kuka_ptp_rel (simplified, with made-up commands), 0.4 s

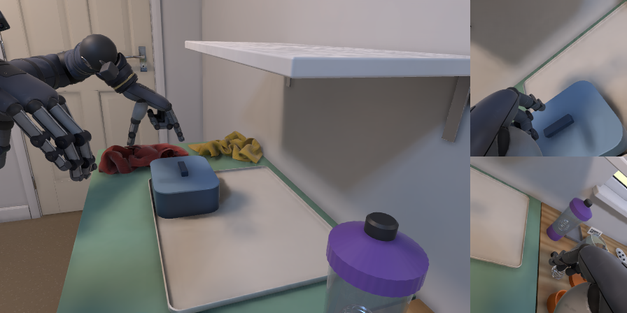R joints 119 18 -82 125 87 -99 106, 373 7 255, 0 0 -100, 100 0 0, 96, tips 15 -12 123, 21 106 124, 4 106 125, -13 107 122, -28 104 102. L joints 122 86 -104 137 69 -90 72, 413 351 176, 0 1 -100, -92 -39 0, 72, tips 15 12 123, 15 -106 124, 7 -44 74, -10 -40 66, -21 -39 59. Torso joints 538. Camera 634 -342 412, -4 93 -36, 100 6 3

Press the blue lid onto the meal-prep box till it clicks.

END
